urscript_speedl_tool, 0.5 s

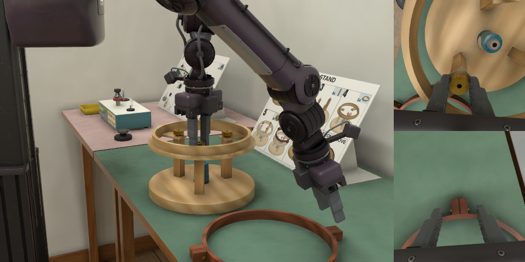R 269 403 837, 36 93 10, 26 0 -97, 48. L 4 314 1010, 0 100 0, 71 0 70, 26. Base. Camera 471, 0 27 96, 100 0 0

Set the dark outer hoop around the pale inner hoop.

speedl(in_tool([0.000, 0.000, 0.000, 0.00, 0.00, 0.00]), a=5) # right
rq_move(144) # right
speedl(in_tool([0.001, -0.001, -0.002, 0.00, 0.00, 2.08]), a=5) # left
rq_move(213) # left
set_base([0.000, 0.000, 0.000])
